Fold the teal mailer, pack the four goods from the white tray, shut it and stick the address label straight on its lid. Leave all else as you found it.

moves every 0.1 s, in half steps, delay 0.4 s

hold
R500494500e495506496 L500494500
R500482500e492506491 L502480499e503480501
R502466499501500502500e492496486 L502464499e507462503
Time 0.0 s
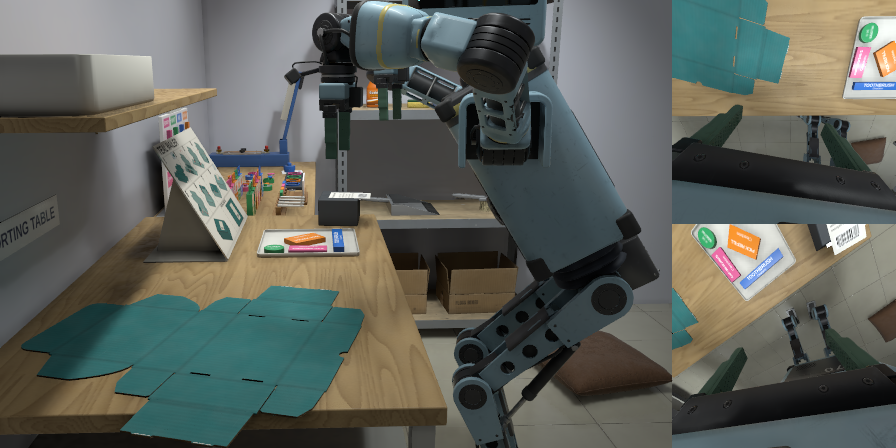C514 R529534637504600493532506595110e530505714 L500543551500600500518500598110e561498505

R500500500500500500500e500498500 L500500500e500498500
Re502506508 Le496520498
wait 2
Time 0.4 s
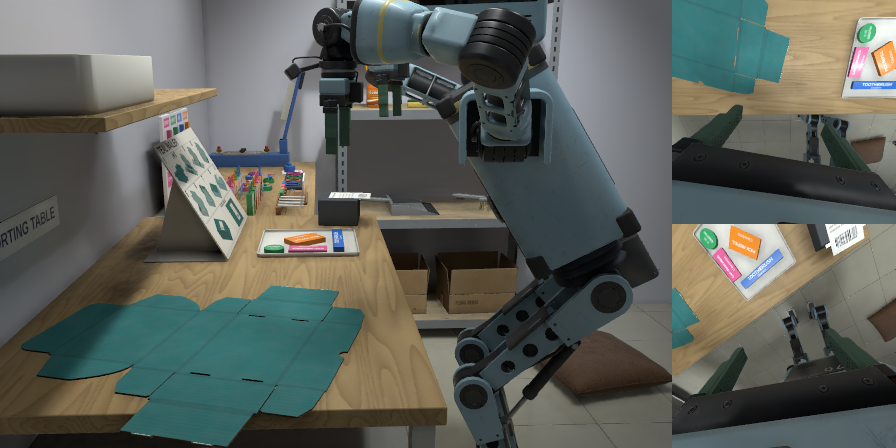C514 R529531637504600493532506595110e529506713 L500540551500600500518500598110e562496506

hold
hold
B500501500
B500503501
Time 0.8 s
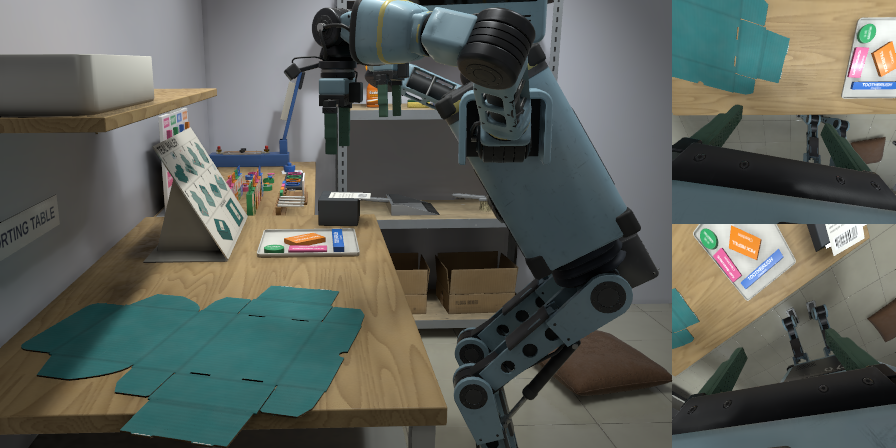C514 R529532637504600493532506595110e529506713 L500541551500600500518500598110e562496506

B499506502
B499509503
B499512503
B499515504
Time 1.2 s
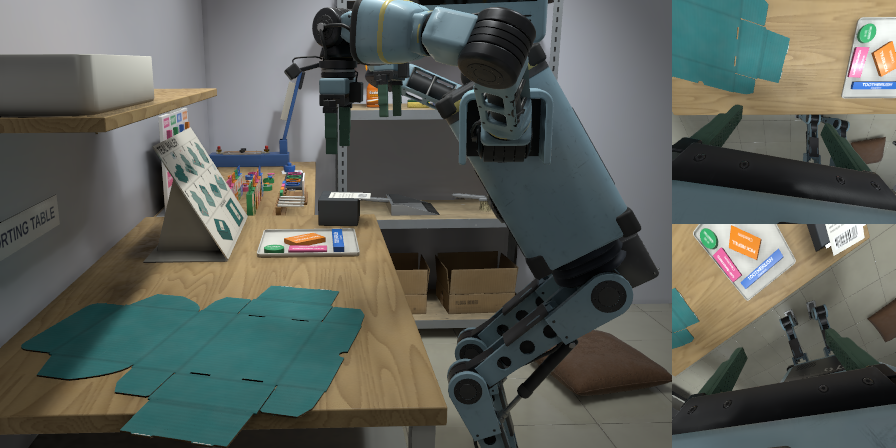C514 R529532636504600493532506595110e529506713 L500541551500600500518500598110e562496505

B498517505
B498520505
B498522506
B498525507
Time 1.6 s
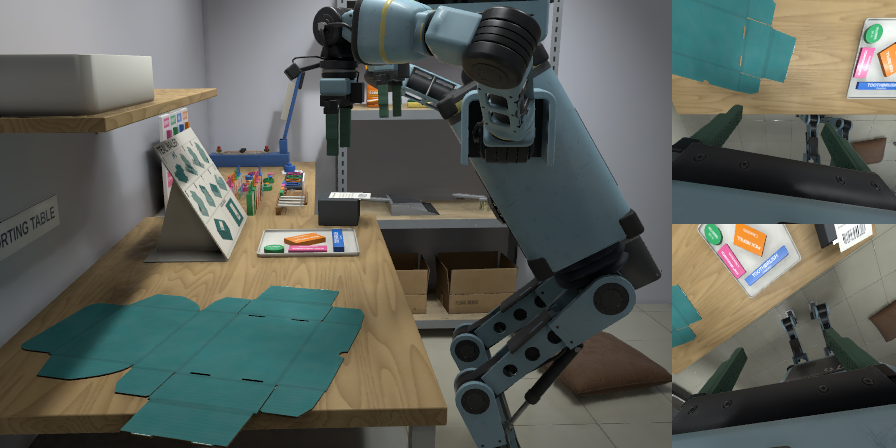C514 R529532632504600493531506595110e528506709 L501541546500600500518500598110e562496501

B497527508
B497529508
B497531509
B497532509
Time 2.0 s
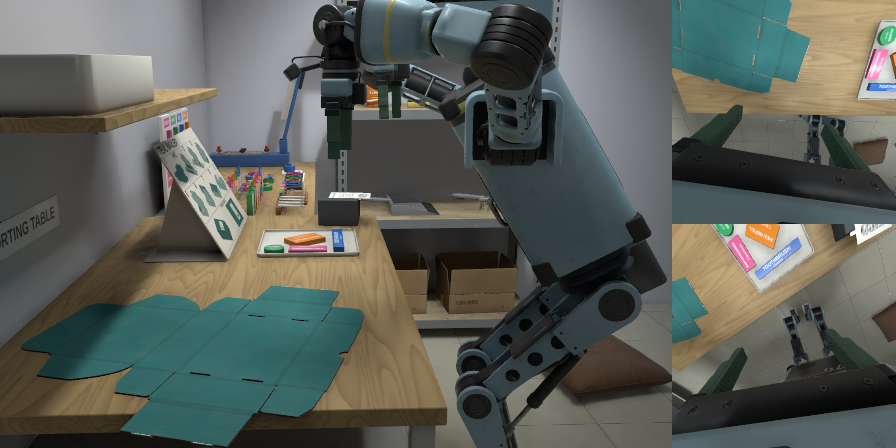C514 R528532621504600493529506596110e527506699 L501541534500600500516500599110e564496492

B497534509
B497536510
B496537511
B496537511
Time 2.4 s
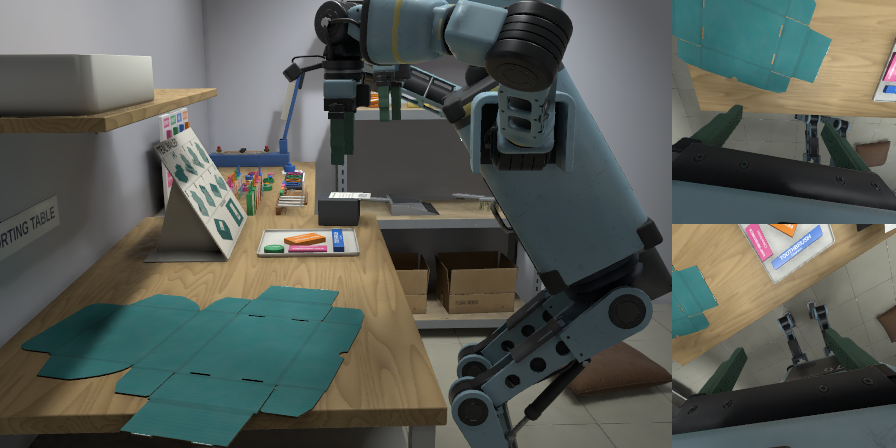C514 R527532605504600493526506596110e524506684 L503541518500600500513500599110e566496478

B496538510
B496538510
B496538511
B496539511
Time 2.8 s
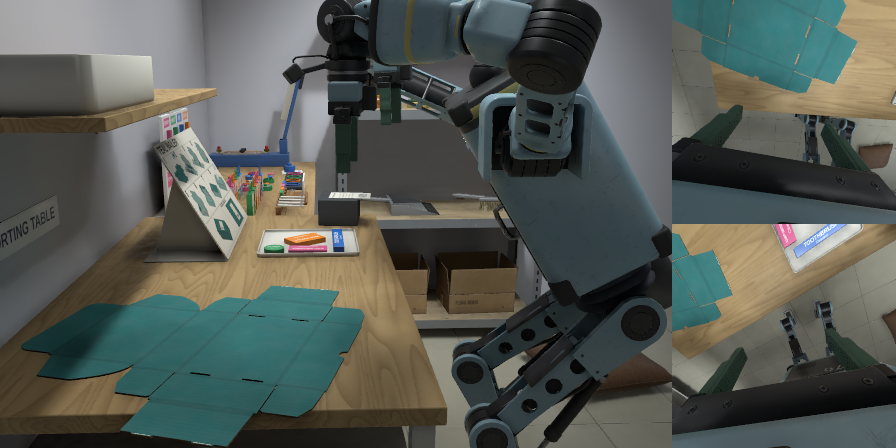C514 R527532586504600493523506597110e521506665 L505541498500600500510500600110e570496461

B496539511
B497538511
B497537511
B496537510
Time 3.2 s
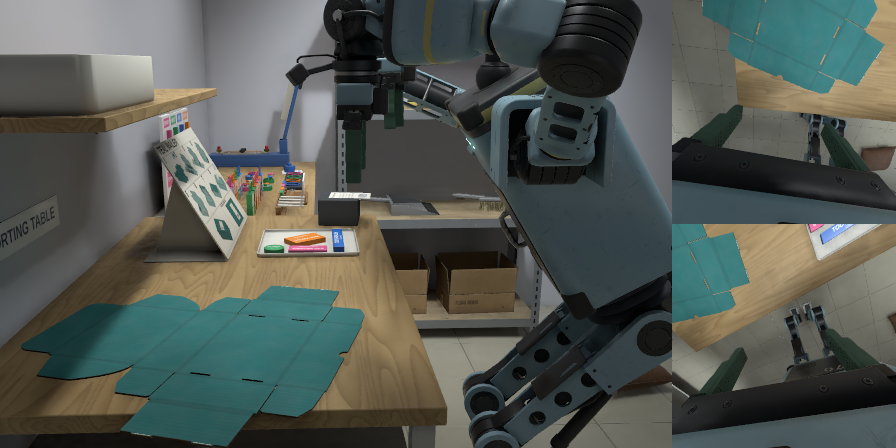C514 R527532566505600493520506598110e519506645 L509541478500600500507500600110e575496443

B496536510
B497534509
B497532509
B497531509
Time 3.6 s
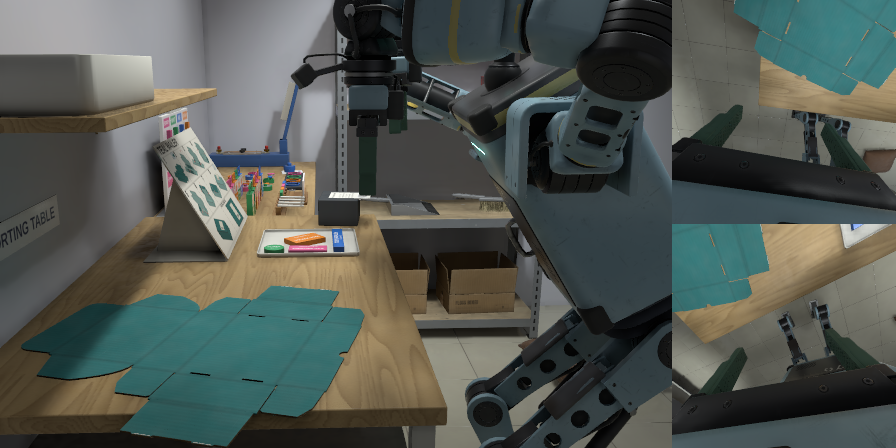C514 R528532547505600493517506598110e517506625 L512541458500600500503500600110e580496424

B497529508
B497527507
B498525507
B498522507
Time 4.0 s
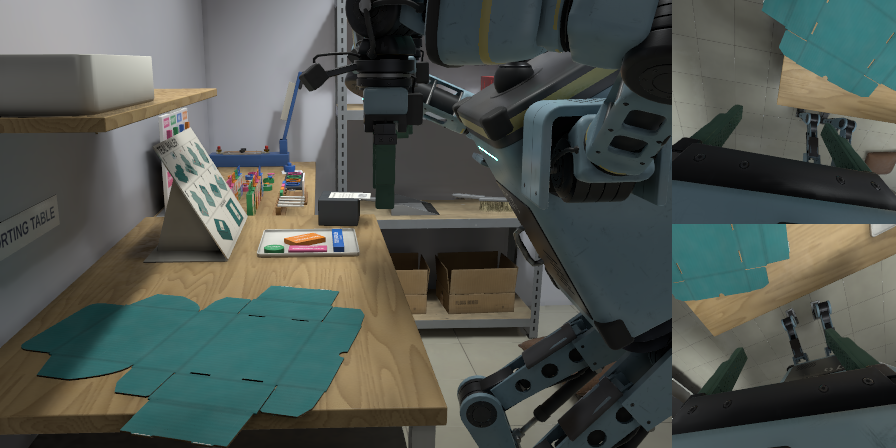C514 R529532529505600493514506599110e516506607 L516541440500600500500500600110e585496408

B498520506
B498517505
B499515504
B499512503
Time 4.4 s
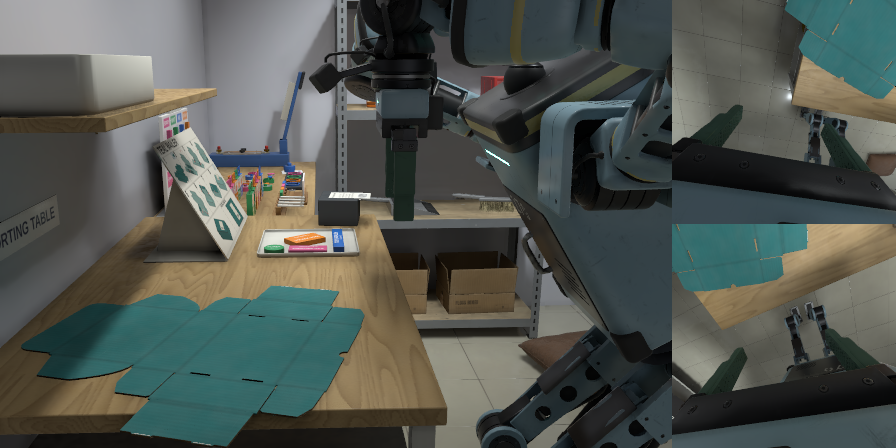C514 R531532515505600494512506599110e516506592 L520541426500600500498500600110e589496395

B499509502
B499506502
hold
hold
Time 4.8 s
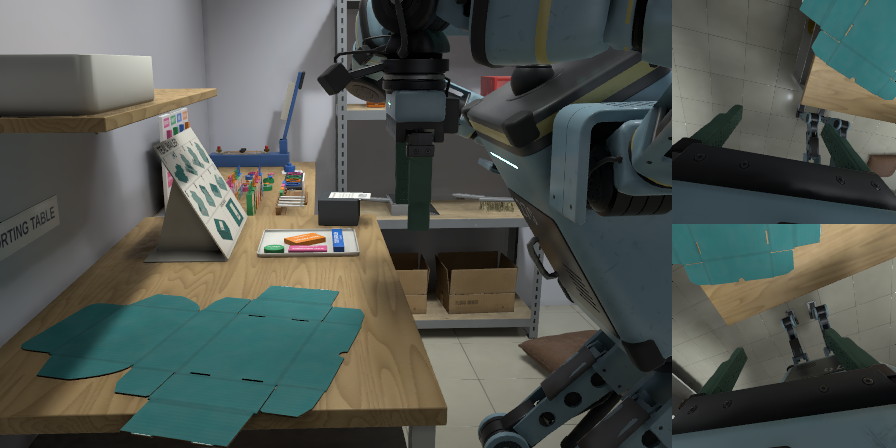C514 R532532507505600494510506599110e516506583 L523541417500600500497500600110e592496387

hold
hold
hold
hold
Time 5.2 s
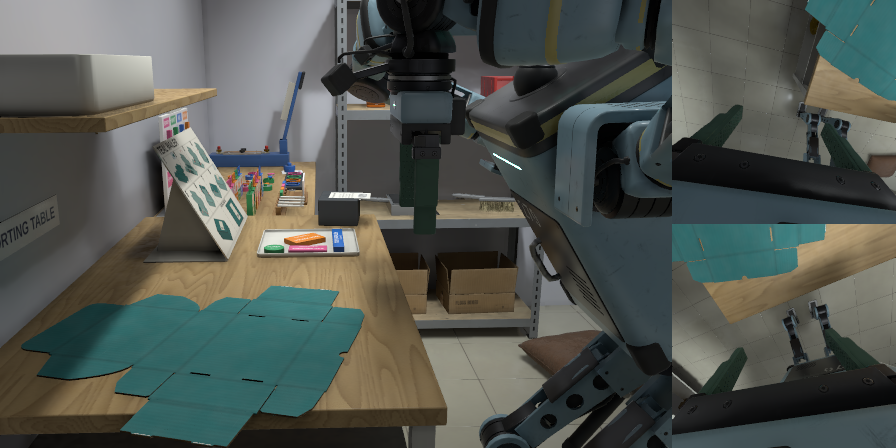C514 R533532504505600494510506599110e516506579 L524541414500600500496500600110e593496384

hold
R502502499499500498500
R505506497499500494500
R510510494496502489500e496510505
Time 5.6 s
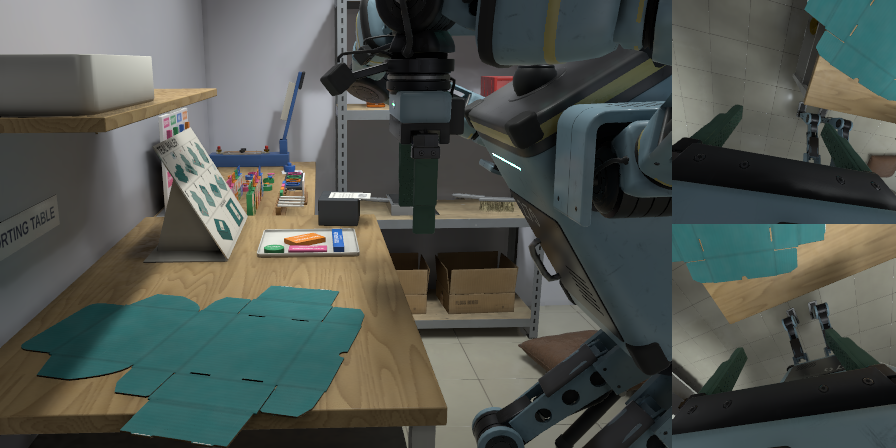C514 R533532505505600494510506599110e516506580 L523541415500600500496500600110e593496384

R514514492494504485500e495512508
R517516490493504481500e493516509
R522518487493504476500e492520507
R526520485491506473500e492524510
R530520484490508467500e490530515
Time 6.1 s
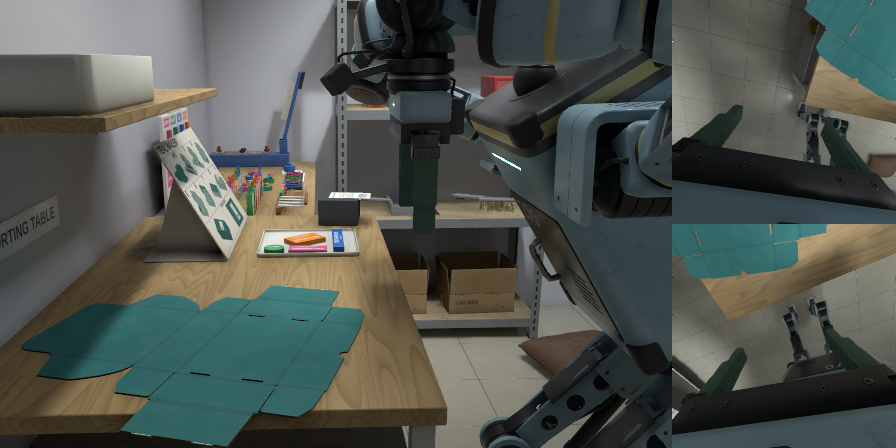C514 R534534504510599492511507599110e516507580 L523541415500600500496500600110e593496384

R534516482489510462500e489536513
R535514477489514458500e489540513
R536512474489516453500e490540515
R533506473489518451500e491546520
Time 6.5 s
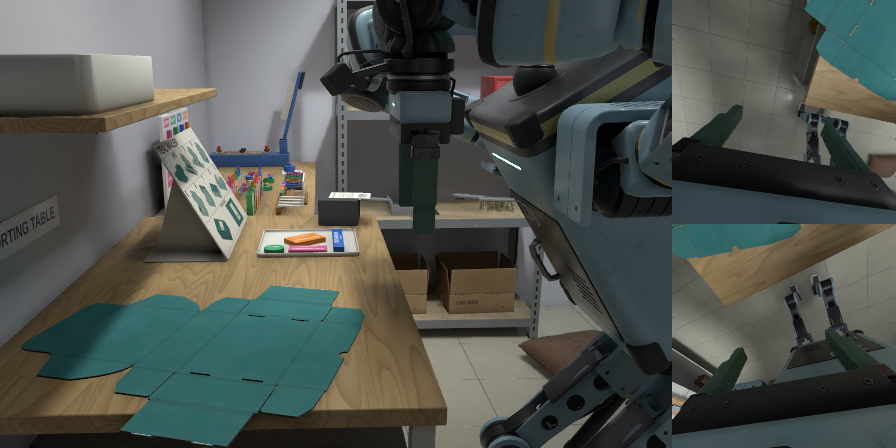C514 R539538501526595485516511598110e514512582 L523541415500600500496500600110e593496384

R532500472489522446500e492552521
R527496470491526442500e493558523
R517490466494530439500e495556524
R508482463499534436500e498550520
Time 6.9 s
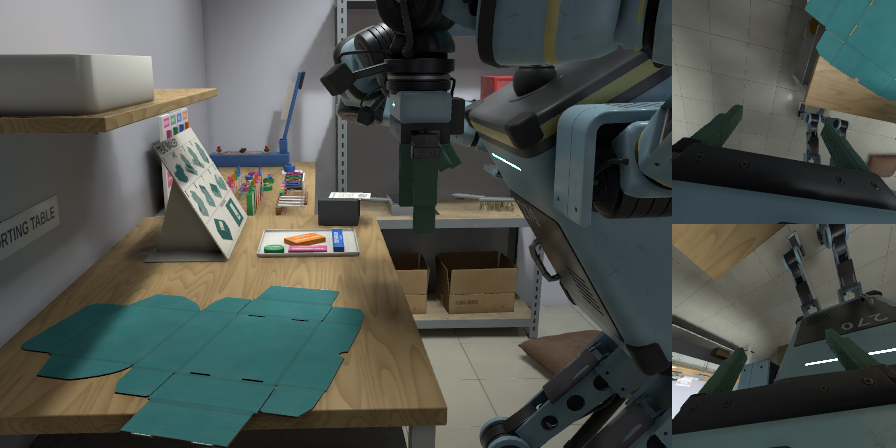C514 R546541496552581473530512595110e512520585 L523541415500600500496500600110e593496384

R498464457504540432500e500542519
R485448451511544428500e501526513
R469432448520546423500e501510509
R457424447524544418500e500502504
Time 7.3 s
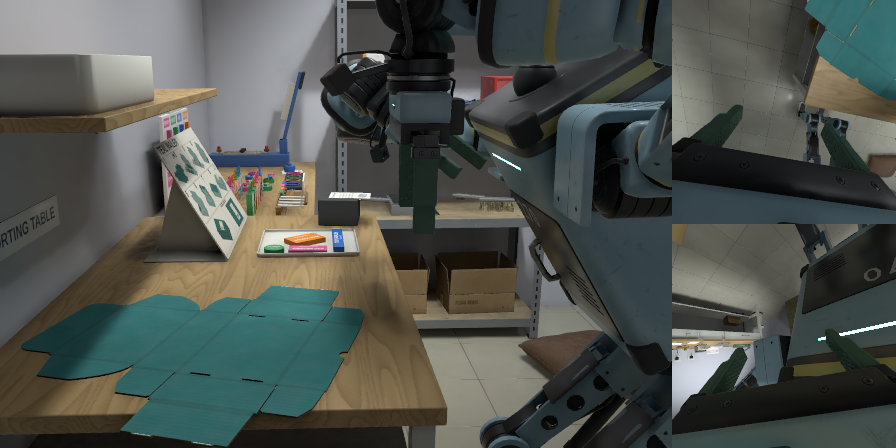C514 R552540489574550456551500586110e510531589 L523541415500600500496500600110e593496384

R443428448526542415500
R431434450528542411500
R418446456528540406500
R408460462528538402500
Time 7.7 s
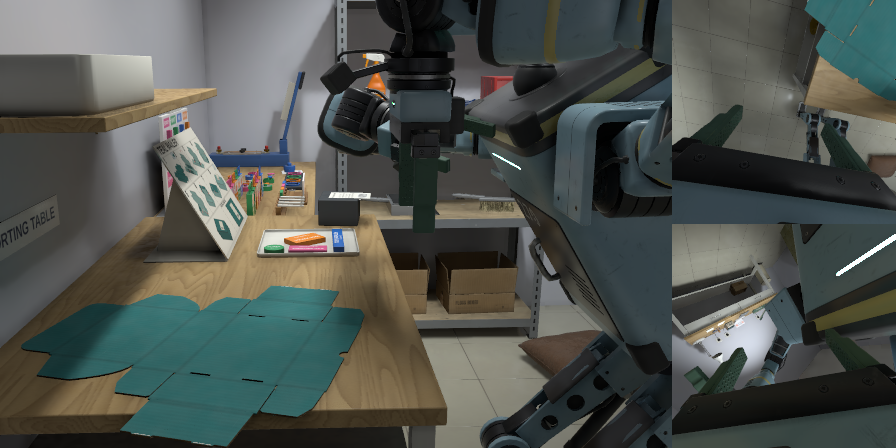C514 R548529479573513433566461564110e510537592 L523541415500600500496500600110e593496384

R400478469526536399500
R394496475526536399500
R394514482525536397500
R397530491522538396500
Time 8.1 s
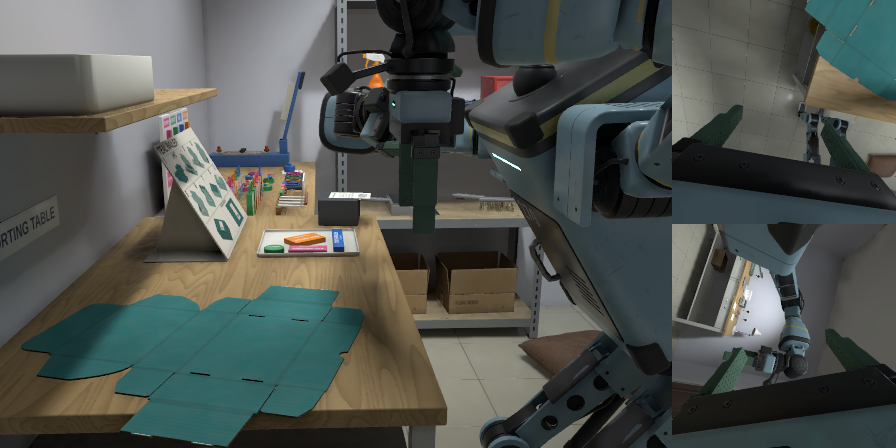C514 R533515468547487413536413533110e510537592 L523541415500600500496500600110e593496384

R402548500520538397500
R410562509520538400500e500498504
R421574516520538400500e501488506
R434582525517540404500e501490502
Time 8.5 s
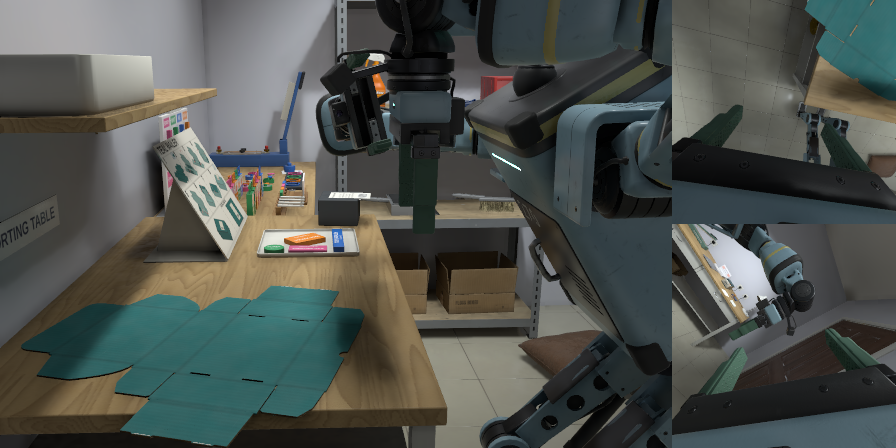C514 R510513462507483402467407514110e511536593 L523541415500600500496500600110e593496384

R449588535518544408500e500500500
R463594540520544412500e500498500
R478592546519544419500e500496500
R489590553520546423500e500496500
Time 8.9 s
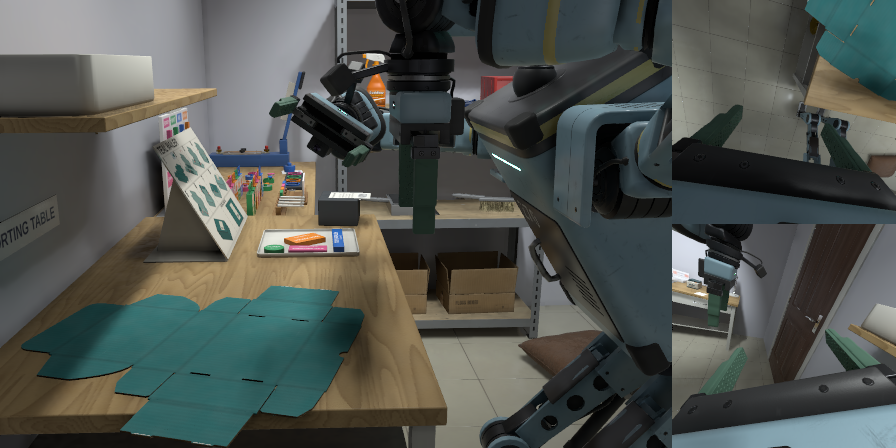C514 R490527464473506404414454522110e511536594 L523541415500600500496500600110e593496384

R501588557520546428500e500496500
R512578560522544436500e501490502
R521570562523544440500
R525562562524542446500
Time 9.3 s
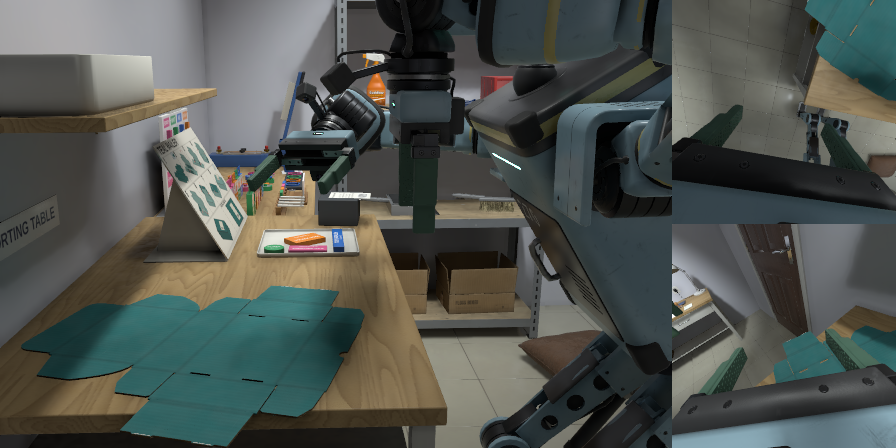C514 R482547473458542419414511550110e511535595 L523541415500600500496500600110e593496384

R531554560524540451500
R535544558524538458500
R534536557524534462500
R534528554523530468500
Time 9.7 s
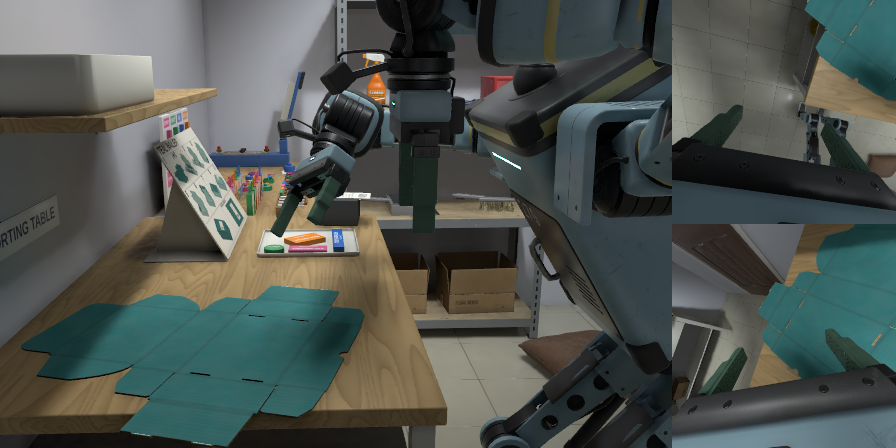C514 R484564487463573442450537578110e511534595 L523541415500600500496500600110e593496384

R531522549521528473500
R528516544521524476500
R527512537520520479500
R524508532516518484500
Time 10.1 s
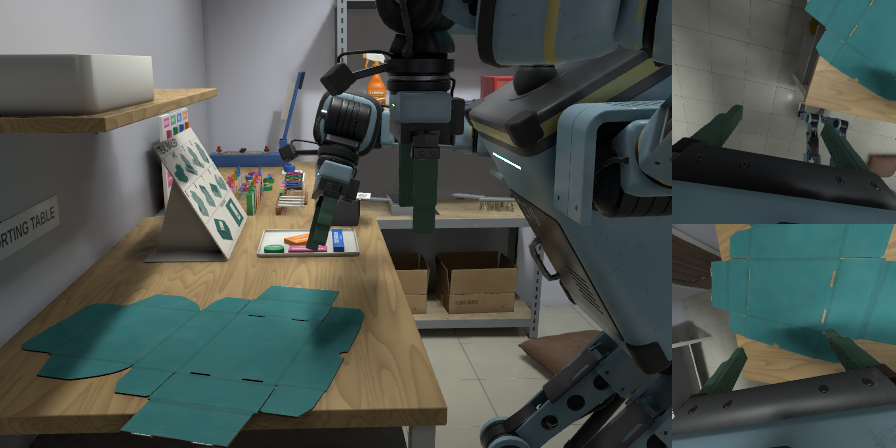C514 R492575500478591466488532594110e511534596 L523541415500600500496500600110e593496384

R519506528513514487500
R514504524510510489500
R509502515508508493500
R507500508505504497500
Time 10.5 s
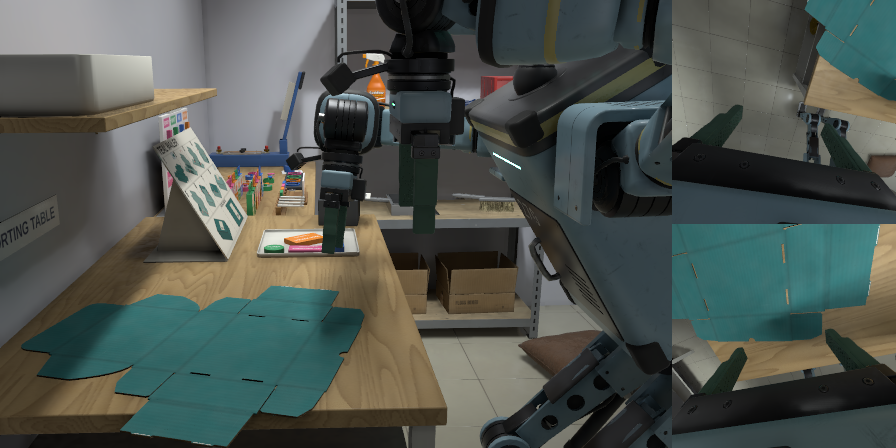C514 R499578510491598484511517598110e511534596 L523541415500600500496500600110e593496384

hold
hold
hold
hold
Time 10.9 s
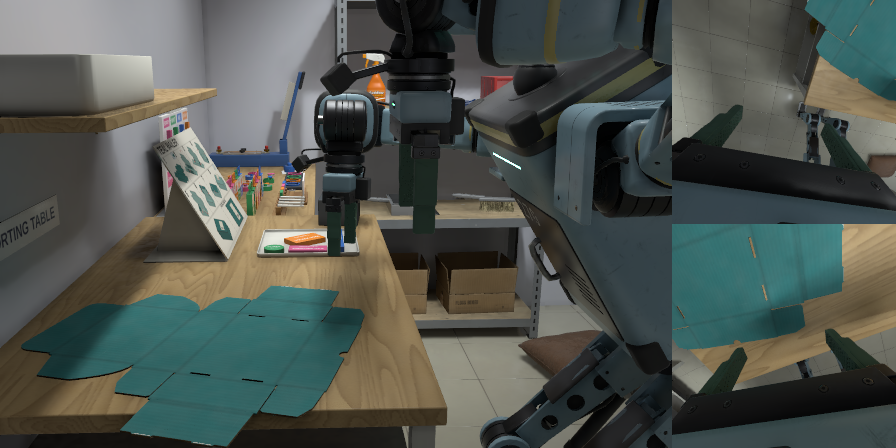C514 R502579515498600492521508597110e511533596 L523541415500600500496500600110e593496384

L497500499
L495500499499504503500
L492502498500506507500
L489502497501508509500e509502499
L485500498500512512500e509496504
L480500498499514514500e510498501
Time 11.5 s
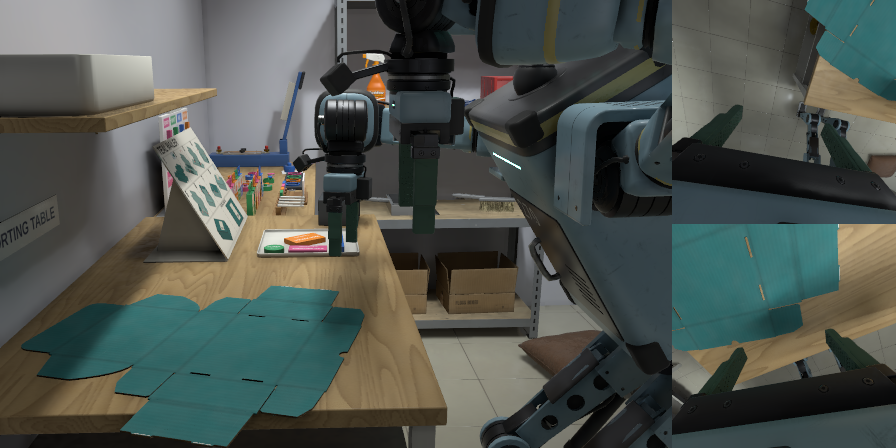C514 R502579515498600493522507597110e511533596 L523541415500600500496500600110e593496384

L476500495499516517500e511500498
L472498496496520521500e511502498
L469498495494524522500e513502499
L466494494494526525500e515502498
